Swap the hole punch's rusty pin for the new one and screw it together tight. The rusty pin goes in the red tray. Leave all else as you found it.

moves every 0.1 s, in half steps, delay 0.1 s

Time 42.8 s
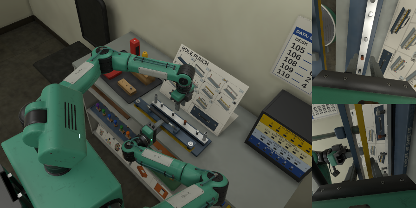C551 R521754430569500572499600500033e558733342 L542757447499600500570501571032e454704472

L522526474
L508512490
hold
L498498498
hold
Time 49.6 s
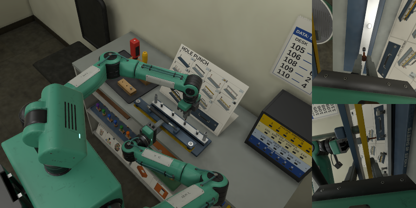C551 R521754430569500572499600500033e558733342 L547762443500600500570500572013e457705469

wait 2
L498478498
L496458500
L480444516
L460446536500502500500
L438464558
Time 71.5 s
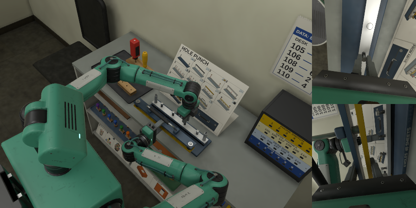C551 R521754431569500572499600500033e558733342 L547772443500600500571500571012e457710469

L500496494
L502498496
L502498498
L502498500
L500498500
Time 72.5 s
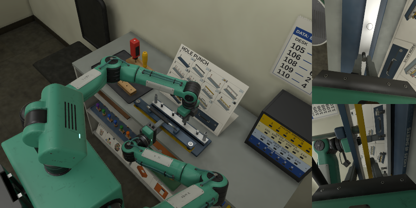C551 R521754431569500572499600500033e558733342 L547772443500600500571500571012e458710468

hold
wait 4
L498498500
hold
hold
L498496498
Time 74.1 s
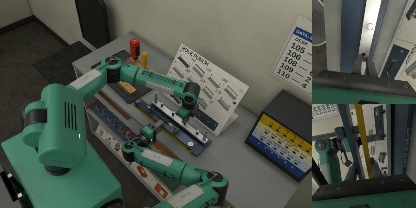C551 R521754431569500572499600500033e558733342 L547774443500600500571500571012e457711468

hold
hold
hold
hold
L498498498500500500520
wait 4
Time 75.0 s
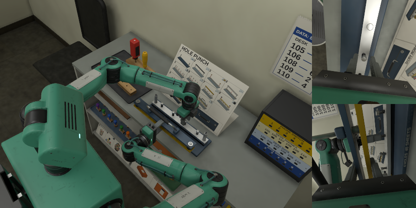C551 R521754431569500572499600500033e558733342 L547774443500600500571500571032e457711469

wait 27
L500480498
L498458498500500500534
L494432500
L488414506
L474408520e480454518
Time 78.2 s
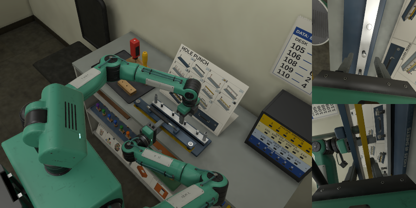C551 R521754431569500572499600500033e558733342 L547766443500600500571500571066e457708469

L462408532e468452524
L454412542500502500500e460456526
R500494500 L450416546
R512494508 L446422550
R524494520 L440432556
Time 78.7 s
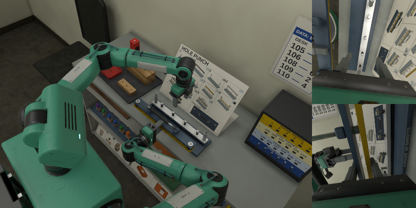C551 R521754431569500572499600500033e558733341 L536740454501600500571499570066e444695477

R536494532 L436444564500502502500
R540494540e506482502 L432460568
R544494544e506478504 L428472572500502500500
R544494544e504482504 L426482574
R542494542e502488504 L428488574
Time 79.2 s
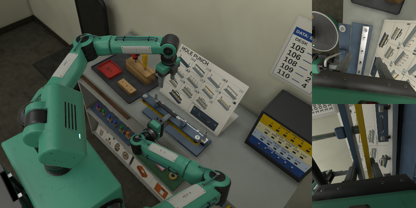C551 R532754442569500572499600500033e560729342 L518729473500600500572500569066e424691483

R544494540e500488508 L428488574502502502500
R542494540 L428488574
R538494536 L430490574
R526500524 L434490580500500500500e446500504
R512508510 L440492584500502500500e454494500
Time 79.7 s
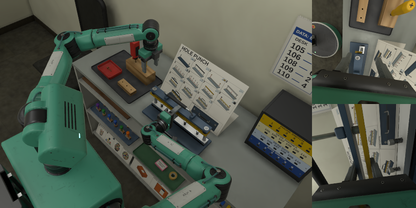C551 R542755452569500572499600500033e560727343 L500727491500600500573500569066e409691485

L446494588
L456494590
L465494596
L471500598502502500500
L477502600
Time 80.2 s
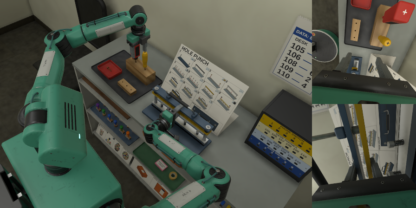C551 R543756454569500572499600500033e559728343 L486727519500600499574501568066e401691485

L481502600e540492500
L485502596e550488498
L488500584502502500500e554488496
L490500560
L492500538
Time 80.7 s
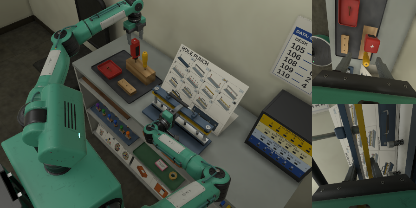C551 R544756454569500572499600500033e559728343 L481728545500600499575501567066e411688485

R498496496 L496498516
L500496502
hold
hold
hold
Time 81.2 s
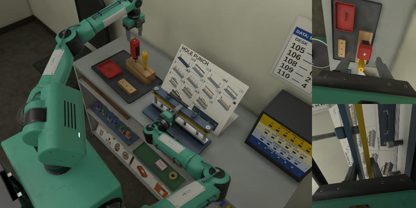C551 R543756454569500572499600500033e559728343 L480728549500600500575500566066e413688485

hold
hold
L500496494
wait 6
R500500496
R500506496
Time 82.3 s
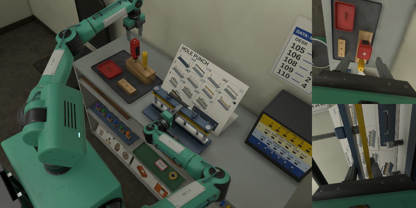C551 R543756454569500572499600500033e559728343 L481728549500600500575500567066e413688485

R498508496
R498506498
hold
hold
R498494496
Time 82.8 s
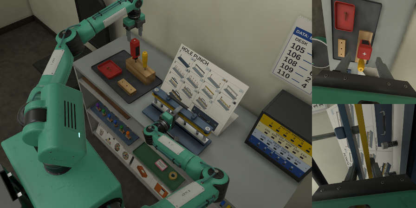C551 R543759454569500572499600500033e558730343 L481728549500600500575500566066e413688485

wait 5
R500496496
R500500498
R500504498
R498504496
R498500496
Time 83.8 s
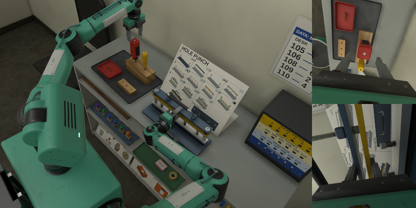C551 R544761454569500572499600500033e558731343 L481728549500600500575500567066e413688485

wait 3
R500494498
hold
R500494500
hold
R498494498
R496494496
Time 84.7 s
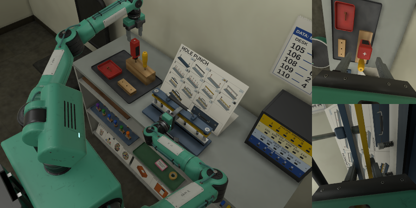C551 R543761454569500572499600500033e558731343 L481728549500600500575500567066e413688485

hold
R496494494
R498494492
R500494492
R502494492
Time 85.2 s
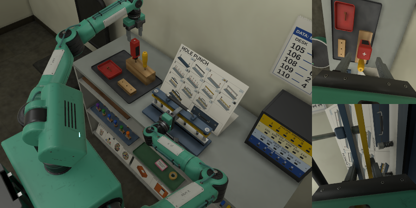C551 R543761454569500572500600500033e558731343 L481728549499600500575500567066e413688485

R502494494
R502494496
R504494498
R502494500
hold
R500494500
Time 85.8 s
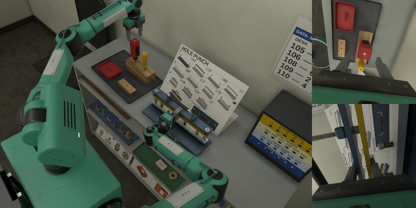C551 R544761454569500572499600500033e558731343 L481728549500600500575500566066e413688485

R498494500
R498494498
R498496496e500494506
hold
hold
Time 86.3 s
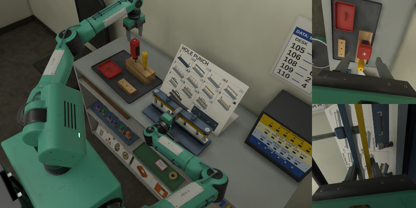C551 R543762454569500572500600500033e558730344 L481728549499600500575500566066e413688485

hold
hold
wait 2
R500498496
R500502496
R500504496
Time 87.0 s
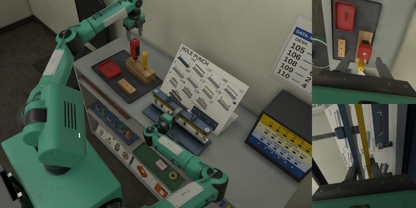C551 R544762454569500572499600500033e558731344 L481728549500600500575500567066e413688485

R498504498
R498504498
R500504496
R500504496
R500504496
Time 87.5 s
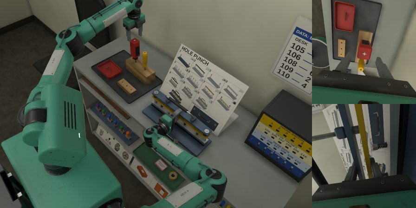C551 R544765454569500572499600500033e557732344 L481728549500600500575500567066e413688485

R498504496
R498502496
hold
hold
hold
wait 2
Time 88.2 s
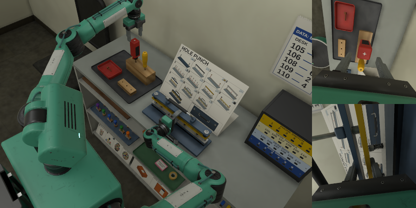C551 R543766454569500572500600500033e557733344 L481728549500600500575500566066e413688485

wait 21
R500498496500500500500
hold
hold
hold
hold
hold
hold
hold
hold
hold
hold
hold
hold
R500498496500500500515 L498512496
L498530498
L498548500500502498500
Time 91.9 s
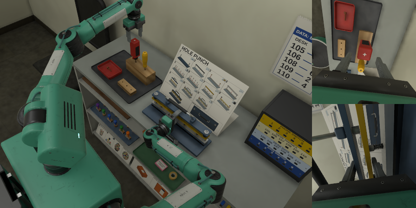C551 R544766454569500572500600500048e557733344 L480731549500600500575500566066e413690485

L500558500
L500562498
L500558496
L500548496
L500534496
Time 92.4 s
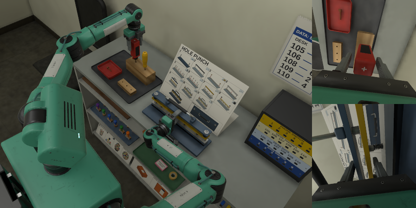C551 R543766454569500572500600500048e557733344 L481747549500600500575500566066e411697485

L500514496
L498502496
hold
hold
L500496496500500500460
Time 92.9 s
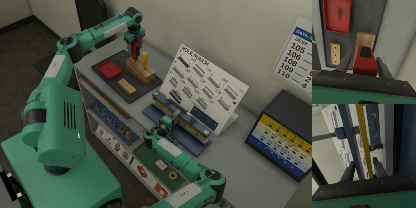C551 R543766454569500572500600500048e557733344 L480750549500600500575500566066e411698485

L500496496500500500460
L500496496500500500460
L498496498502498500490
L498496498502500500490
L498496498500500500490
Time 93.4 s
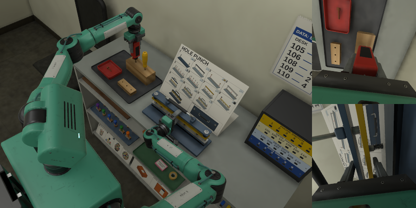C551 R543766454569500572500600500048e557733344 L481750549500600500575500566042e411698485

hold
hold
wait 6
R488494486 L498478498
R476494474 L498458498
R468494464 L498438496e512470500
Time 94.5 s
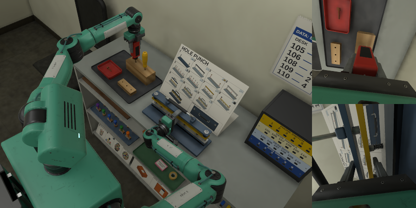C551 R542766452569500572500600500048e557734343 L481748549501600499575500566042e412697485

R460494456 L498426494
R454486450 L498414496502506500500
R452480446502500500460e504506494 L496416492502512500500
R450462444502500500460e506496498 L476432470502522502500
R446446444500500500460e506490500 L456454444500530502500
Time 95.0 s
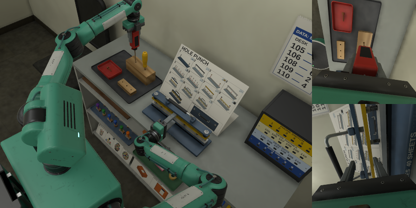C551 R531763440569500573500600500048e558735340 L480729548500600500579499562042e409689485

R448436448e504486504 L446470424500534500500
R456438454e502486506 L452482410500536500500e412504496
R472454468e500490506 L479492400498536500500e438504494
R484470478502502498471e500494506 L505496394498536500500e462504496
R492486488 L521498392498536500500
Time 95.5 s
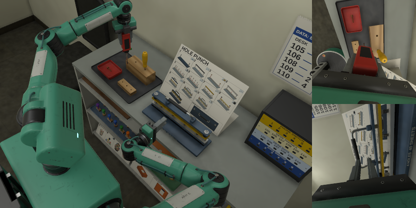C551 R520749429569500572500600500006e559732341 L470723527501600501594499534042e388690484

R496494494500500500500 L525500390498536502500
R500496498 L527500390498534502500
L527500390500534500500
L529500390500536498500e514502502
L531502390498536500500e520496502
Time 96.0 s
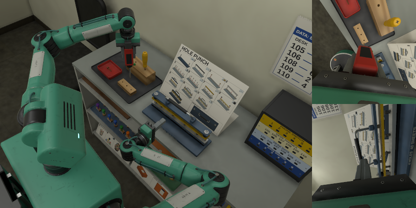C551 R519748428569500572500600500000e559732341 L477724499500600501600500502042e388691484

Re500500500 L535506392498536500500
L537508396500534500500e538506506
L539510398500534500500e548512506
L541518396498536500500e556512504
L545518400498536500500e564506502
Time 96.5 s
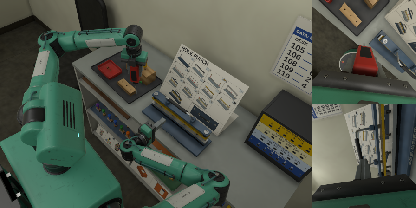C551 R519748428569500572500600500000e559731341 L487727472500600501595500470042e398692485

L547518400500536500500e572504500
L549518402500534500500e576506498
R498498496 L548522406500534500500e580508494
L546522412500532500500
L540518420500530500500
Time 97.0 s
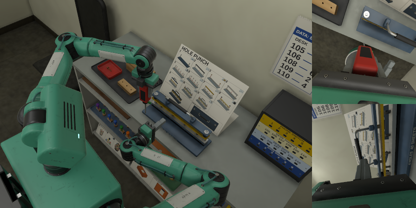C551 R519748428569500572500600500000e559732341 L499733450500600500583500444042e414693485

L530512438500522500500
L518508460500514500500
L508502480
hold
hold
